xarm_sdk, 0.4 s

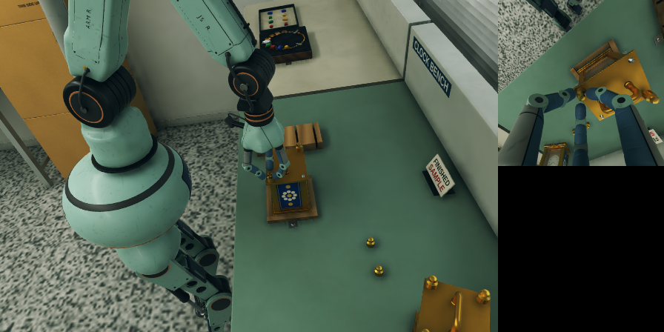R 288 -211 160, -1 0 -100, 100 7 -1, 20, tips 0 -18 147, 16 9 147, -16 8 147. Base. Camera 121 -826 755, 15 73 -66, 93 -34 -17
arm.set_servo_cartesian([287.9, -210.9, 160.3, -179.5, 0.0, 93.7])
arm.set_gripper_position(118)
arm.move_thumb(0.0, -17.6, 146.8)
arm.move_index(15.6, 8.7, 146.9)
arm.move_middle(-16.0, 8.5, 147.0)
base.move(0.0, 0.0, 0.0)

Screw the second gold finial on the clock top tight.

arm.set_servo_cartesian([287.8, -211.1, 160.4, -179.6, -0.5, 146.0])
arm.set_gripper_position(119)
arm.move_index(15.7, 8.6, 147.1)
arm.move_middle(-16.3, 8.2, 147.1)
base.move(-0.1, 0.1, 0.0)
